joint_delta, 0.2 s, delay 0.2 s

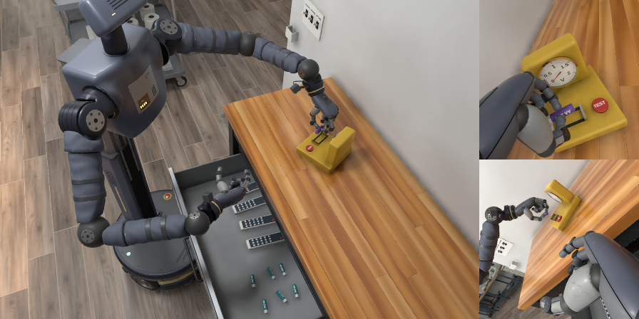R joints 20 39 -28 100 118 -52 24, 469 -71 1111, -42 91 -2, 90 41 -17, 48, tips 15 4 124, 15 90 125, 6 44 74, -10 40 66, -21 39 60. L joints 64 44 -55 80 70 -59 15, 673 232 1100, 1 -21 -98, -96 28 -7, 2, tips 18 -34 107, 19 -57 108, 6 -44 63, -10 -42 56, -22 -42 51. Torso joints 825. Camera 796 -755 2108, -26 58 -78, 91 41 0

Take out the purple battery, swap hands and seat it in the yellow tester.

R500500500499500500499501t500500500i500500500m500500500l500500499 L496490482476508527463498t500494497i501507497m500500501r500500501l500500500
